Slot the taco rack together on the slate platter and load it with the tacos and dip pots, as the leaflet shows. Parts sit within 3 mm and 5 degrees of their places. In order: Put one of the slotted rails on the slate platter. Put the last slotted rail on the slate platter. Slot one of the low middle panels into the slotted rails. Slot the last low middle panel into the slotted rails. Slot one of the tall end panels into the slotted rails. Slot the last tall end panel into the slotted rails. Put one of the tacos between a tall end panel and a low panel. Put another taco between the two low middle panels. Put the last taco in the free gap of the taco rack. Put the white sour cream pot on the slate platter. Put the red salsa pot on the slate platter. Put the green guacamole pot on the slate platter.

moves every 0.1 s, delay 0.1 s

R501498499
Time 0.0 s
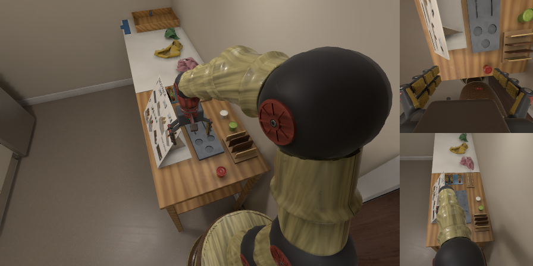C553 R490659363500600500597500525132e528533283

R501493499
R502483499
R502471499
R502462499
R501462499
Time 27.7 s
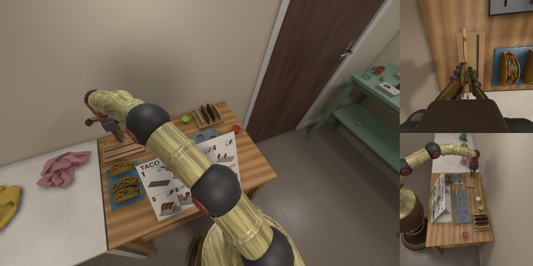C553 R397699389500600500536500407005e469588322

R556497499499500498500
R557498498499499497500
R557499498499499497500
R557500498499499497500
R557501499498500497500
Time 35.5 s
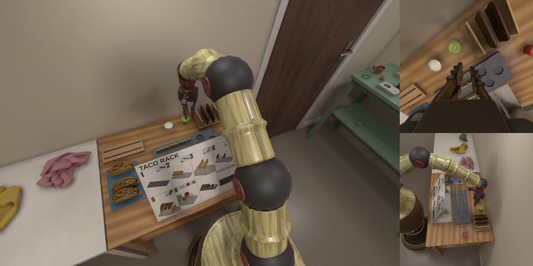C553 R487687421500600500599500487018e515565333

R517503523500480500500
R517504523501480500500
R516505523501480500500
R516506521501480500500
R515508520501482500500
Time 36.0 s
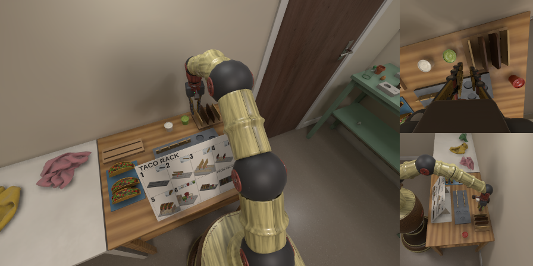C553 R494689433500600499598500522018e518572341

R511510515501487500500
R507511509500492500500
hold
R502501500
hold
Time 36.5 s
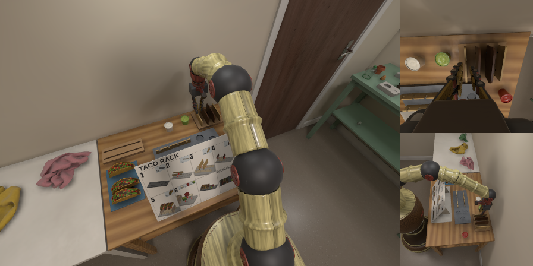C553 R498694439500600499593501538018e519579346

hold
hold
R500508499
R500518498501500500500
R500526497
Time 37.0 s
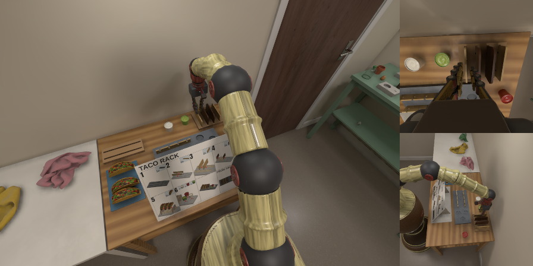C553 R498696439500600500593500538018e519579346

R500524499
R501519499
R501514499500500500482
R501507499
R501502499
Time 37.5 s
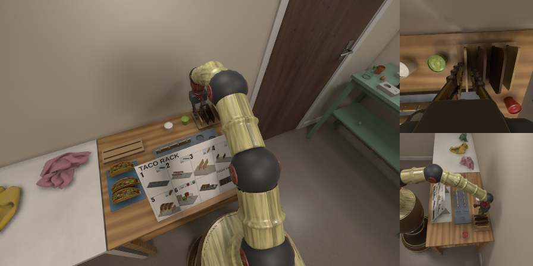C553 R498707438500600500593500538018e518584349

hold
hold
hold
hold
hold
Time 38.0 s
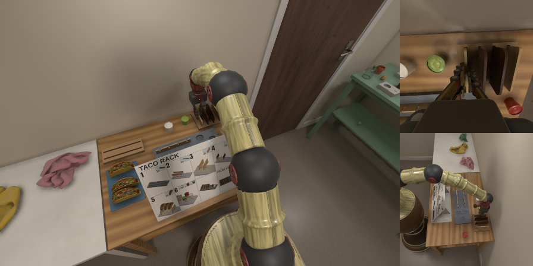C553 R498708439500600500593500538005e518585349

hold
R501487499
R501475499
R501465499
R501468498
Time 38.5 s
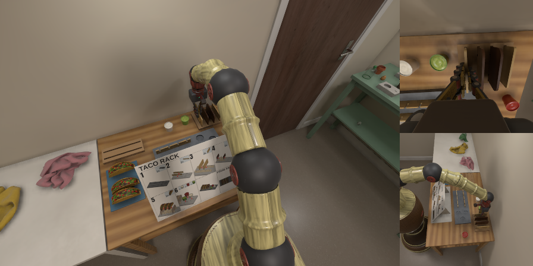C553 R498702438500600500593500538005e519582347

R501479499
R501491500
hold
hold
hold
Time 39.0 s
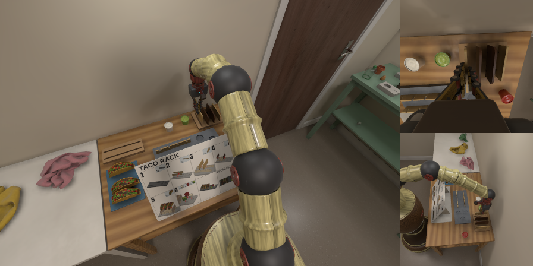C553 R498696439500600500593500538005e519579346

R496496490
R491495480
R483493467
R477493458
R474493452
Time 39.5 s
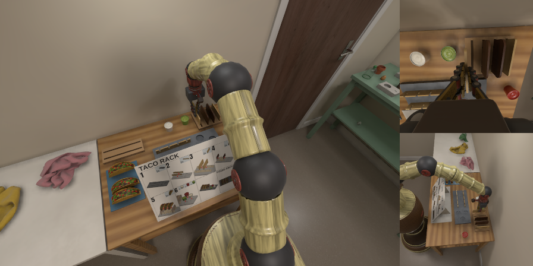C553 R493694430500600501593500538005e517574341

R473494451
R474495452499499500500
R475496452
R475496452
R474497451
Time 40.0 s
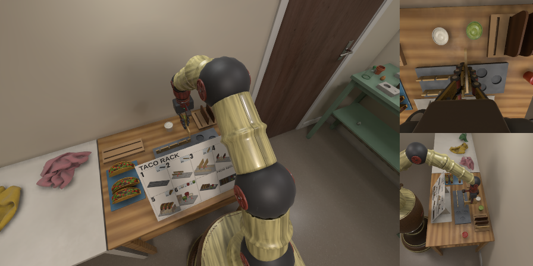C553 R479692406501600501592499538005e512562327

R474498451
R474499451499499501500
R476501454
R479504459
R485507471
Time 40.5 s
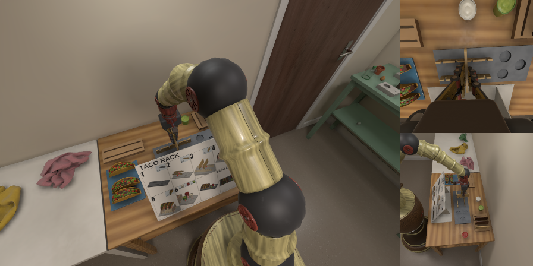C553 R466693383500600501592499539005e507555315

R491507482
R497504492
R500501497
hold
hold
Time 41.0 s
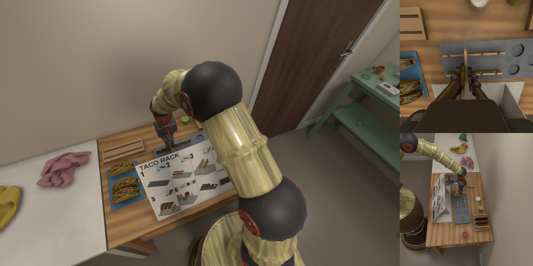C553 R462696377500600500592500539005e505554312

hold
R500506499
R499513500
R500516500500499499500
R500511501501499500500
R501509499
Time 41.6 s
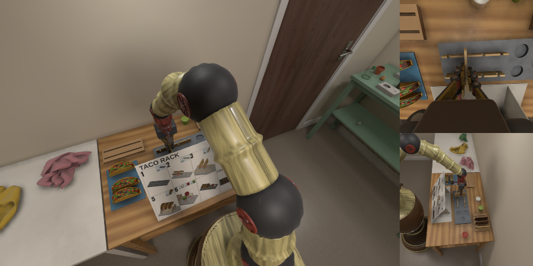C553 R462700377501600500592500540005e503557314

R502507498
R502506499
R501504500
R501502500
hold
